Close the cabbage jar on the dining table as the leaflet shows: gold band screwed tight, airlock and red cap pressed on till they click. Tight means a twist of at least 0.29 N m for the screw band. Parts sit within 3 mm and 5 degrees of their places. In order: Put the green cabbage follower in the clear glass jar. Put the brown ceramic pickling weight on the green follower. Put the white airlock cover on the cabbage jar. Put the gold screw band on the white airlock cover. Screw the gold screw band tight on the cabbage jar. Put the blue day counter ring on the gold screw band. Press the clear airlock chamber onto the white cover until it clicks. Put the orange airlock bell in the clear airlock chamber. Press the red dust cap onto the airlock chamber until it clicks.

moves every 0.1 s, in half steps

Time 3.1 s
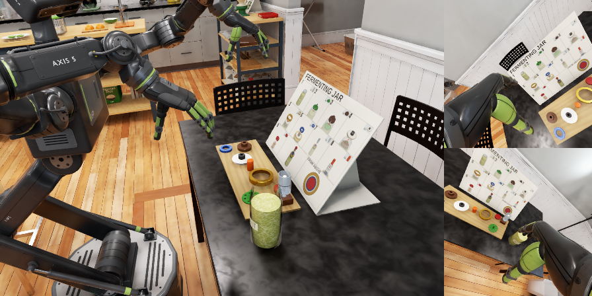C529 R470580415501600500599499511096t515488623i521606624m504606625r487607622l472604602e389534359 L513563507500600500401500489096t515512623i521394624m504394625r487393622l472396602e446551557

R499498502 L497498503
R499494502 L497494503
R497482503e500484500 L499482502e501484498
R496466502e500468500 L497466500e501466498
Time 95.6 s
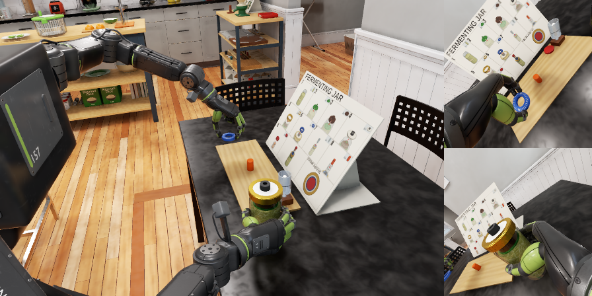C529 R515626397508526596600500491069t515505625i521589626m504590625r487591622l472587609e451595289 L495622489500600500401500515042t515481624i524424625m506424625r490459556l478460552e402549513

L518446403499510502500r499498499l500499499
L518450403500508500500
L518452400500510500500
L519454399500510500500e556490486
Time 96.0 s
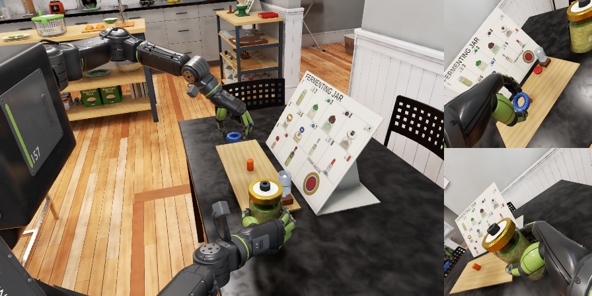C529 R515626397508526596600500491069t515505625i521589626m504590625r487591622l472587609e451595289 L499612469500600500402500522042t515481624i524424625m506424625r490457556l478459551e410549511

L519458399500510500500
L520460397500510500500
Rt501528497i499487500m501492500 L519464399500508500500
L519464396500510500500
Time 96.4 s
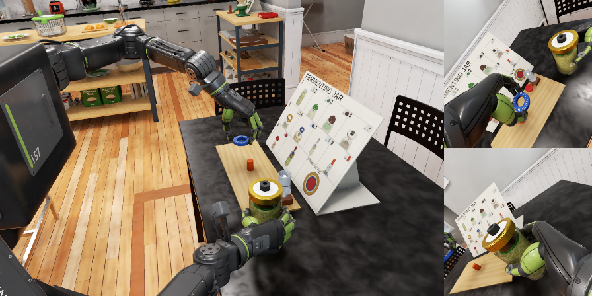C529 R515626397508526596600500491069t515505625i521589626m504590625r487591622l472587609e451595289 L504604447500600501404500529042t515481624i524424625m506424625r490457556l478459551e424547506

L519468396500510500500e574488461
L519472396498508499500e575486453
L520474394498508499500
L519476396500510500500
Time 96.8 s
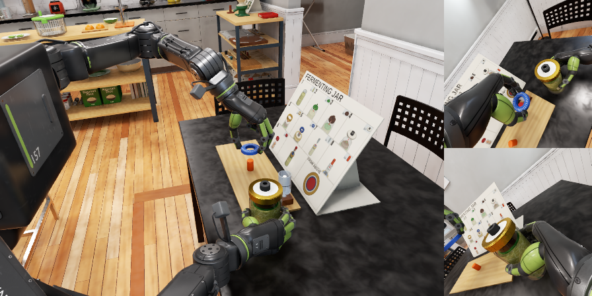C529 R515626397508526596600500491069t515505625i521589626m504590626r487591622l472587609e451595289 L509598424500600500406500535042t515481624i524424625m506424625r490457556l478459551e440545497

L520480394500510500500
L519488396
L517500405498504499500e558498431
L514508418
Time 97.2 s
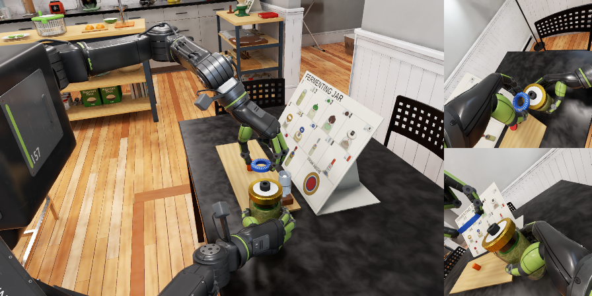C529 R515626397508526596600500491069t515505625i521589626m504590626r487591622l472587609e451595289 L513597403500600500408500539042t515481624i524424625m506424625r490457556l478459551e454544482

L509518448
L503522474
L498516490
hold
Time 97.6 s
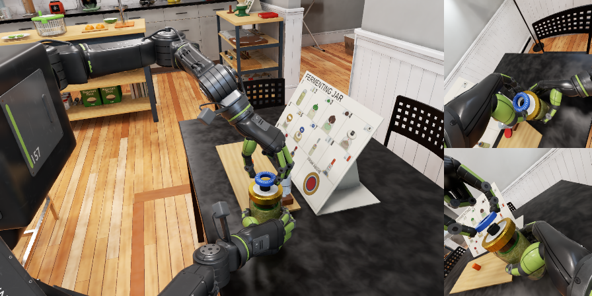C529 R515626397508526596600500491069t515505625i521589626m504590626r487591622l472587609e451595289 L514601397500600500408500539042t515481624i524424625m506424625r490457556l478459551e458546476

L498498499
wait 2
L497502503
L496504505
L496506505
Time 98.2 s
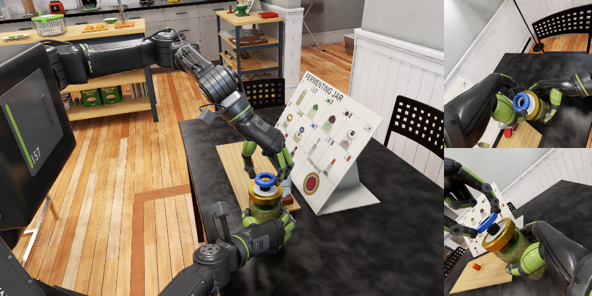C529 R515626397508526596600500491069t515505625i521589626m504590626r487591622l472587609e451595289 L514602398500600500408500539042t515481624i524424625m506424625r490457556l478459551e458547476

L497506503
L499508502
L498508499
L498506499
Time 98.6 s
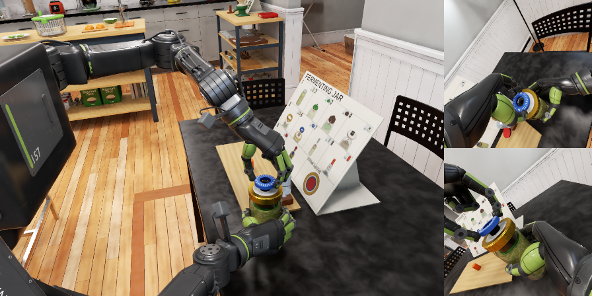C529 R515626397508526596600500491069t515505625i521589626m504590626r487591622l472587609e451595289 L514604398500600500408500539042t515481624i524424625m506424625r490457556l478459551e458548476

L497506500t502488498i498506499m500507498l500499500
L497506500
L497506500
L500506500
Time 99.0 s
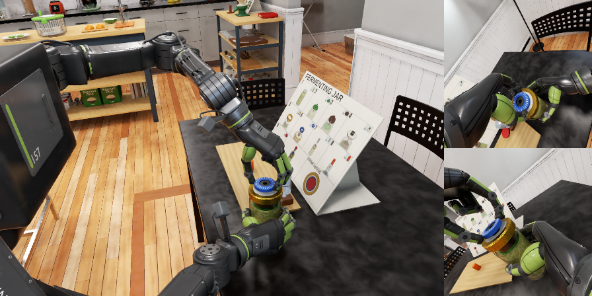C529 R515626397508526596600500491069t515505625i521589626m504590626r487591622l472587609e451595289 L514605398500600500408500539042t516481624i523424625m506425625r490457556l478458551e458549476

L500504500
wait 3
L497498500
L496498502t499487498
L496500502
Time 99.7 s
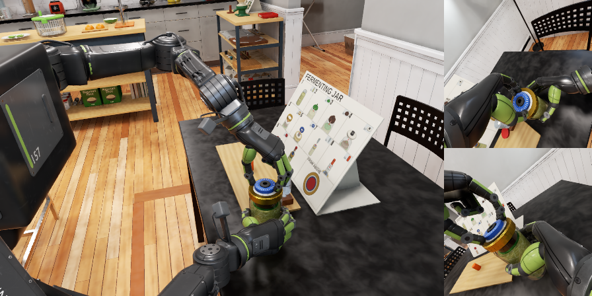C529 R515626397508526596600500491069t515505625i521589626m504590626r487591622l472587609e451595289 L514606398500600500408500539042t516481624i523424625m506425625r490457556l478458551e458549476

hold
hold
L499498502502498501500t500491499i500505500m500505499
L499498502503496500500t500497500i500502500m500502500
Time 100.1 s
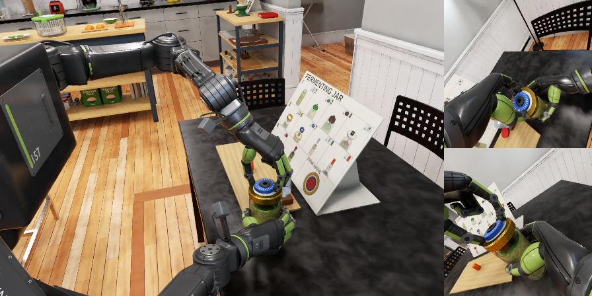C529 R515626397508526596600500491069t515505625i521589626m504590626r487591622l472587609e451595289 L514606398500600500408500539042t516481624i523424625m506425625r490457556l478458551e458549476

L497498500501496498500t500501500i500499500m500499500
Rt499528497i500487500 L497496500t500503500i499497500m500497500
L497486500t500505500i499495500m500495500
L499470502500504500500t500506500i500494500m500494500r500502504l501502503
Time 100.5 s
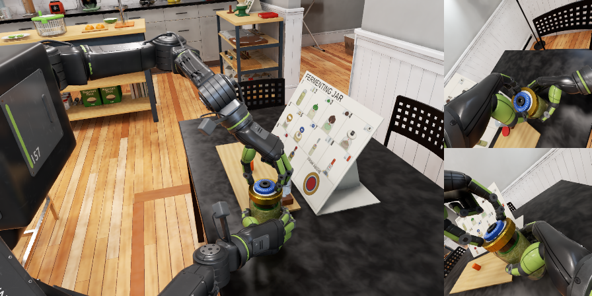C529 R515626397508526596600500491069t515505625i521589626m504590626r487591622l472587609e451595289 L514605398500600501407500537049t516484624i522421625m506421625r490457556l478458551e458549476

L501458506i501497500m500496500r500501504l500501503
L507452514500500500500r500502507l500501504e498472509
L514458527500498500500r500500504e490472515
L519470542500496500500r500499503l501502504
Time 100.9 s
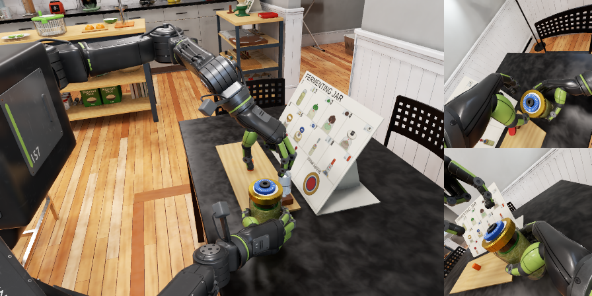C529 R515626397508526596600500491069t515505625i521589626m504590626r487591622l472587609e451595290 L516596401500600501408500538056t516489624i523418625m506417625r490459562l478459555e457544478

L527492559500494500500t499500500r500500502
L536506572500494500500r500500502l501501503
L540524577500496500500
L538538576500494500500r500501501
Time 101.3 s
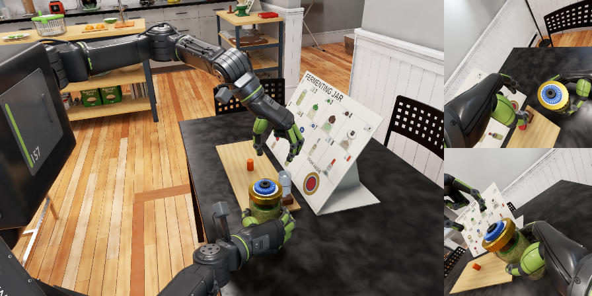C529 R515626397508526596600500491069t515505625i521589626m504590626r487591622l472587609e451595290 L523598416500600500406500535056t515489624i523418625m506417625r490459565l479461559e453545483

L536552572500494500500l500500501
L531558562500494500500r500501501e488524511
L523560550e493526505
L516560537501496498500e497528500
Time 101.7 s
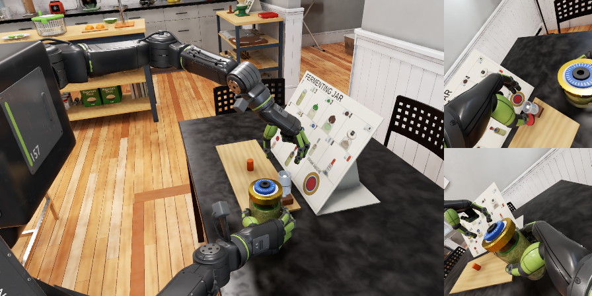C529 R515626397508526596600500491069t515505625i521589626m504590626r487591622l472587609e451595290 L530610430499600500405499531056t515489624i523418625m506417625r490460566l478461560e450551486

L507550519e500524497
L503532505
L500516500
hold
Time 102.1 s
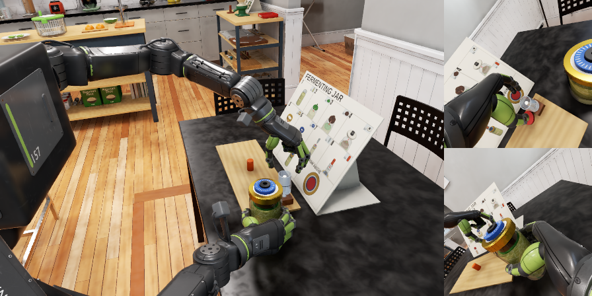C529 R515626397508526596600500491069t515505625i521589626m504590626r487591622l472587609e451595289 L532619433500600501405499530056t515489624i523418625m506417625r490460566l478461560e450554485

hold
hold
hold
L498496499
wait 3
L497508495
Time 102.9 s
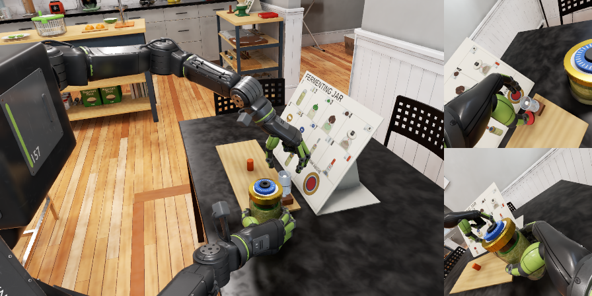C529 R515626397508526596600500491069t515505625i521589626m504590626r487591622l472587609e451595290 L532619432500600501405500530056t515489624i523418625m506417625r490460566l478461560e450554485

L495522493
L497534495
L498536496498500499500
L497534497
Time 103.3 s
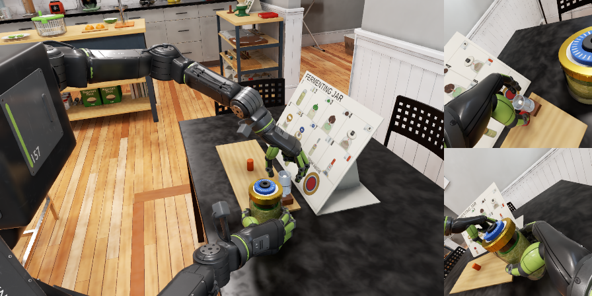C529 R515626397508526596600500491069t515505625i521589626m504590626r487591622l472587609e451595290 L532626431500600500405500530056t515489624i523418625m506417625r490460566l478461560e451558484

L497528500t500494500i500506500m500506500
L497516500t500488500i500512500m500512500
Lt500488500i500512500m500512500
L498498499t500489500i500512500m500512500
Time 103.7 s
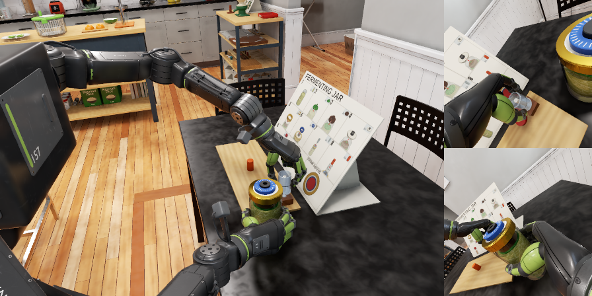C529 R515626397508526596600500491069t515505625i521589626m504590626r487591622l472587609e451595289 L531629431500600500405500530033t515478625i523430625m506429625r490460566l478461560e450560484

Lt500492500i500505500m500505500
Lt500501500i500501500m500501500
Lt501487496i499505498m500506497r500500499l501500499
Lt503473491i498512496m500513495r500500497l501500497
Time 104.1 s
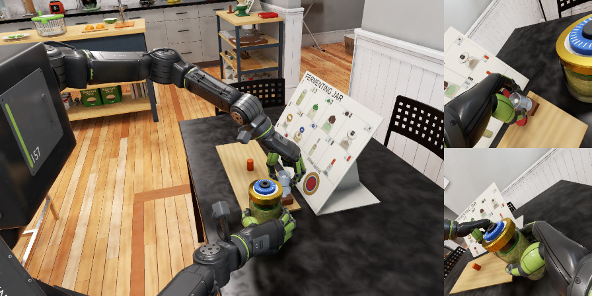C529 R515626397508526596600500491069t515505625i521589626m504590626r487591622l472587609e451595290 L531629431500600500405500530029t515476624i523432625m506431625r490460565l479461559e450560484

Lt504464486i498517495m499517493
L498496499i498517495r500500497l501500497
L498482499i498519494m499518492r500500497l501499497
L498464499
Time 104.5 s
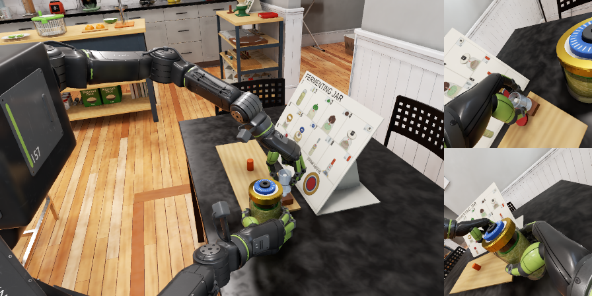C529 R515626397508526596600500491069t515505625i521589626m504590626r487591622l472587609e451595289 L532627431500600500405500530027t515474624i524433625m505432625r490460561l479461555e450560484

L498442499500502500500m500518493r500500497l500500498e502468507
L495426493i497518494r500499497l500500498e501460508
L490410481500504500500t503468488m500517494l500500498e499460507
L483404467499506502500t502469489i498517495m500516494r500499498l500499498e504454501
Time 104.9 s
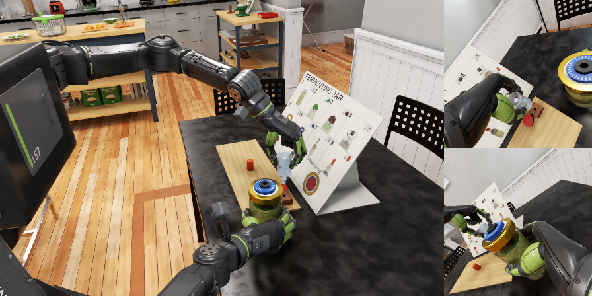C529 R515626397508526596600500491069t515505625i521589626m504590626r487591622l472587609e451595289 L530611428500600500405500532027t515475624i524433625m506432625r490459558l479460553e450552486

L475408455499506502500t502470489i498516495r500499498
L469414446500506500500t502472490i498515495m500515494l500499499
Rt500528497i500487500m499492500 L469420438500506500500t502473491i498514496m500514495r500499499l500499499
L465426429502506501500t502474491r500499499
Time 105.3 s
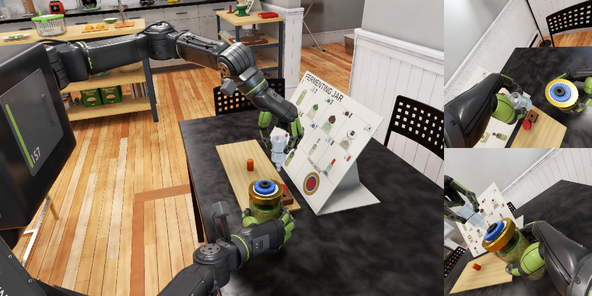C529 R515626397508526596600500491069t515505625i521589626m504590626r487591622l472587609e451595289 L524593416500600500407500536028t515475624i524433625m506432625r490458556l478459551e452544485

L462438427502506501500t502474492i498513496
L462448427500504500500t502475492m499513495r499499499l500499500
L466466435
L471482447500502500500t502475492e515484476
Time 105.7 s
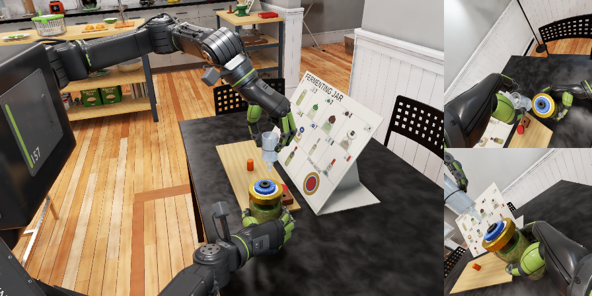C529 R515626397508526596600500491069t515505625i521589626m503590626r487591622l472587609e451595289 L517584402500600500408500539028t515475624i524433625m506432625r490457556l478458551e456538478

L478502464t502473491i497514496m500514495e512490479
L488516480t503471490i497515495m500515494
L494512492499500502500m500516494
Lt503470489i498516495
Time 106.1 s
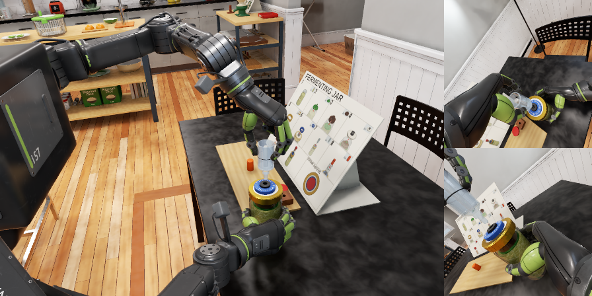C529 R515626397508526596600500491069t515505625i521589626m503590626r487591622l472587609e451595289 L515586398500600500408500539028t515475624i523433625m506432625r489457556l478458551e458537476

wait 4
L499500502
hold
hold
hold
L498500499
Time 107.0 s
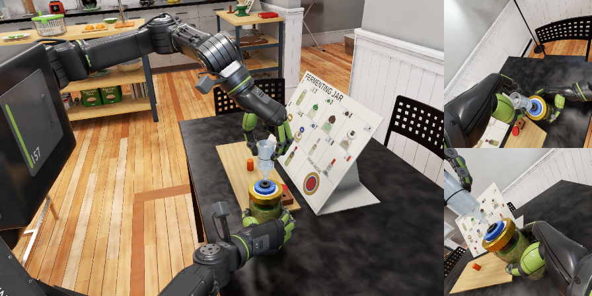C529 R515626397508526596600500491069t515505625i521589626m503590626r487591622l472587609e451595289 L515586398499600500408500539028t515475624i524433625m506432625r489457556l478458551e458538476

L497504497
L496508499
L496508499
L497508500
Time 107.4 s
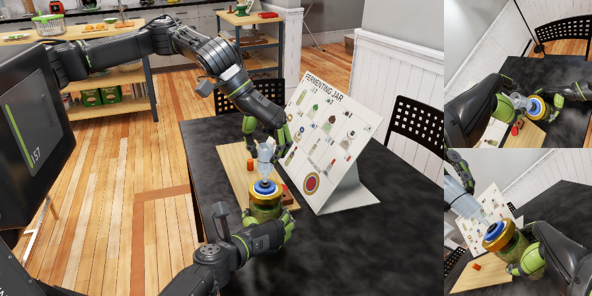C529 R515626397508526596600500491069t515505625i521589626m503590626r487591622l472587609e451595289 L515588398499600500408500539028t515475624i524433625m506432625r489457556l478458551e458539476

L498508499
L498508499
L498508499
L497508500
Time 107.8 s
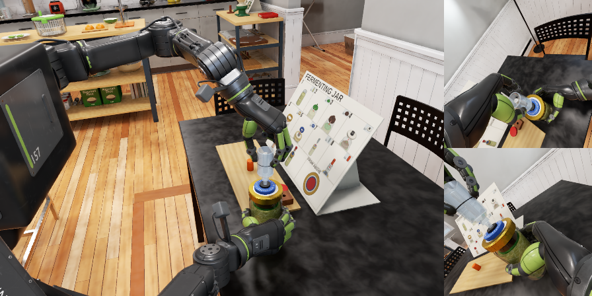C529 R515626397508526596600500491069t515505625i521589626m503590626r487591622l472587609e451595289 L515590397499600500408500539028t515475624i524433625m506432625r489457556l478458551e458540476

L497508500
L499508502
L499508502
Rm501491499 L497506500
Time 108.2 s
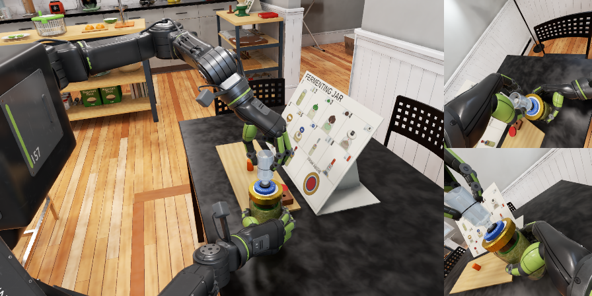C529 R515626397508526596600500491069t515505625i521589626m503590626r487591622l472587609e451595289 L515592398499600500408500539028t515475624i524433625m506432625r489457556l478458551e458541476

L498504499
L498502499
hold
L497502500
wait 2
L499506502
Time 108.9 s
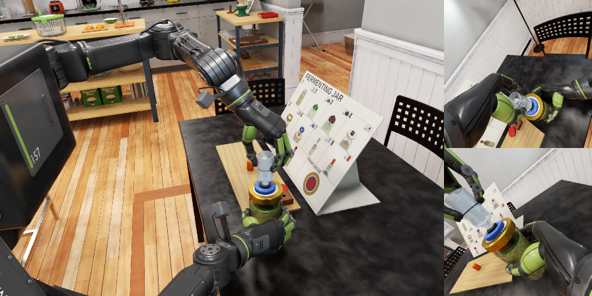C529 R515626397508526596600500491069t515505625i521589626m504590626r487591622l472587609e451595289 L515593398500600499408500539028t515475624i524433625m506432625r489457556l478458551e458541476

L499510502
L497512500
L497516500
L497518500
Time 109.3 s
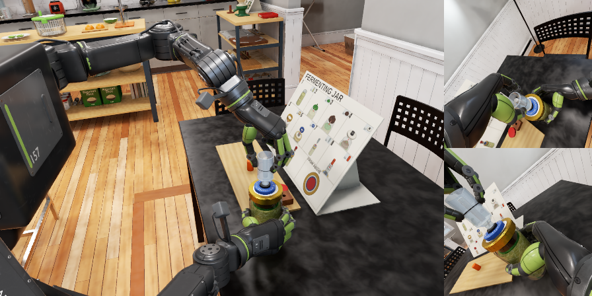C529 R515626397508526596600500491069t515505625i521589626m504590626r487591622l472587609e451595290 L515593397500600499408501539028t515475624i524433625m506432625r489457556l478458551e458542476

L499522502
L499524502t503468489m499516494
L496526502t504467488i498516495
Lt504466487m499516494
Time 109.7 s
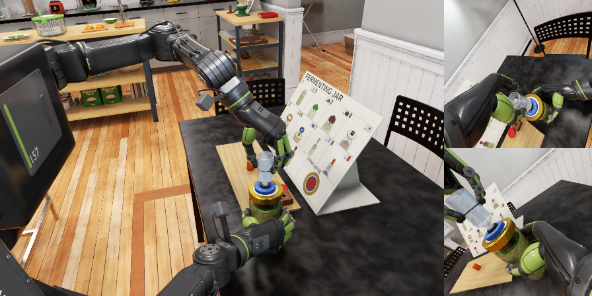C529 R515626397508526596600500491069t515506625i521589626m504590626r487591622l472587609e451596290 L515594397501600499408501539027t515476624i524434625m506433624r489457556l478458551e458542476

L497524503502500501500t504465487i498516495
L497516503
L496508502
L499500502
L499494502
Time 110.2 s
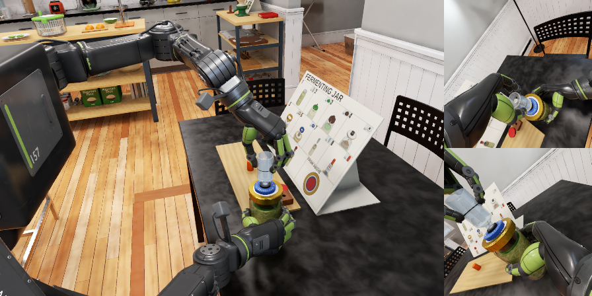C529 R515626397508526596600500491069t515506625i521589626m504590626r487591622l472587609e451596290 L515593397500600500408500539027t515476624i524434625m506433625r489457556l478458551e458542476

L497492500t504466487
L497492500t503467488i498515495m500515494
Lt503469489
Lm500514494
Lt503471490i498514496m500514495
Lt503472491i498513496m500513495
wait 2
L497498500
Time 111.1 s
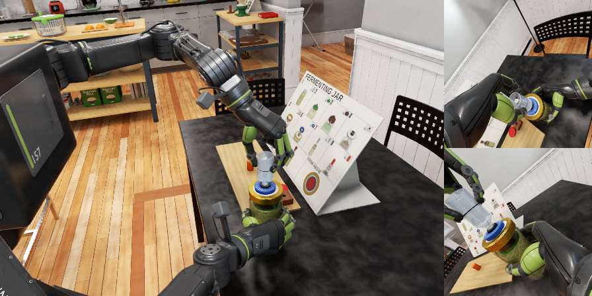C529 R515626397508526596600500492069t515506625i521589626m504590626r487591622l472587609e451595289 L515593398500600500408500539028t515476624i524434625m506432625r489457556l478458551e458542476

hold
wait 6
L497494500500498500500t502480495i498509498m500510497
Lt500494499i499503499m500503499
L497492500500496500500t500501500i500499500m500499500
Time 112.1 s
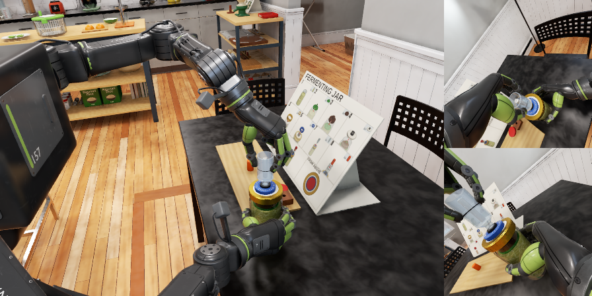C529 R515626397508526596600500492069t515506625i521589626m504590626r487591622l472587609e451595289 L515593398500600500408500539029t515476624i524433625m506432625r489457556l478458551e458542476

L497492500t500503500i500497500m500497500
L497480500500500500500t500505500i500495500m500495500r500500501
L497466500500504500500t500508500i500490500m500490500r500501502l500500503
L499452502500504500500t500506500i500493500m500494500r500502506l501502505
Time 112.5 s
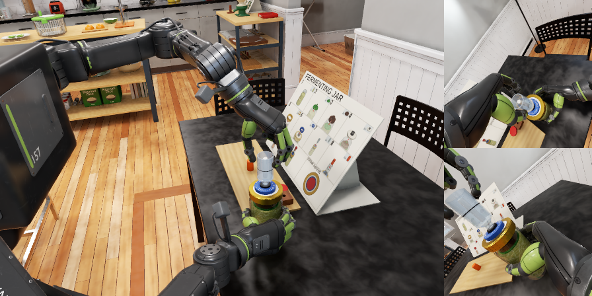C529 R515626397508526596600500491069t515506625i521589626m504590626r487591622l472587609e451595289 L515589398500600499408500538041t515482625i524427625m506425626r490457557l478458552e458540476

L498446506t500498500i499500500m500501500r500501504l501503506
L498454522500498500500i500503500r501503504l501501503
L496474539500496500500i500503500r501502503l500500502
L496494561500494500500r500501503l500500502
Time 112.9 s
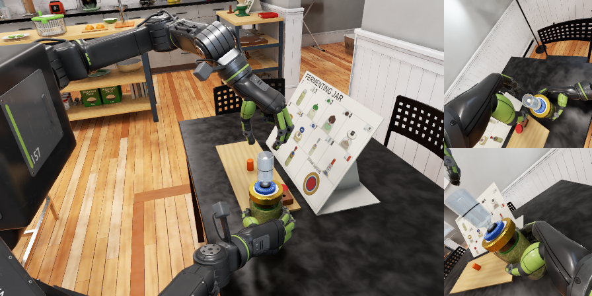C529 R515626397508526596600500492069t515506625i521589626m504590626r487591622l472587609e451595289 L514580402500600499407500538039t515480625i524426625m506426626r490461563l478460557e455537479

L494512579500494500500e461508553
L494528591500494500500r500500502e454510555
L495536597500492500500r500499502l501500501
L493542593502492501500
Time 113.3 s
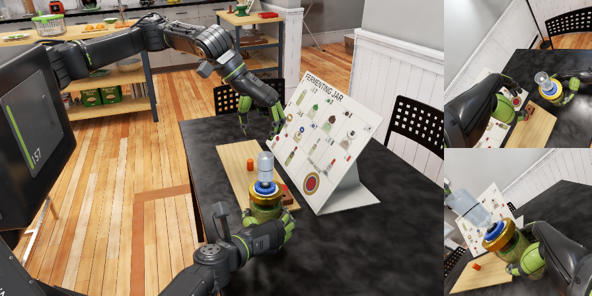C529 R515626397508526596600500491069t515506625i521589626m504590626r487591622l472587609e452596289 L514586421500600499406500533039t515480625i524427625m506426626r490461565l478460559e446539491

L494546594502492501500
L494552589500492500500l500501500
L494554589500492500500
L494554586500492500500
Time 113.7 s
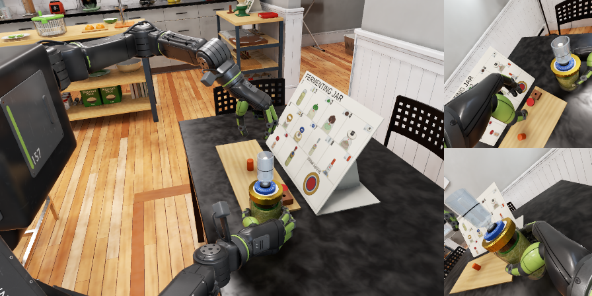C529 R515626397508526596600500491069t515506625i521589626m504590626r487591622l472587609e452596289 L513597440500600499404500527039t515480625i524427625m506426626r490460566l479461559e434545500

L495558587500490500500e458514525
L495560584501490498500
L495562581501492498500
L494566576500492500500
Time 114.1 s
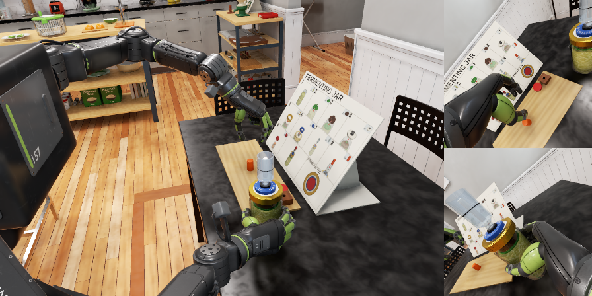C529 R515626397508526596600500491069t515506625i521589626m504590626r487591622l472587609e451595289 L512609457500600500402500521039t515480625i524427625m506426626r490460566l479461559e425549505

L495568571500492500500
L496566561
L496562546
L497550529
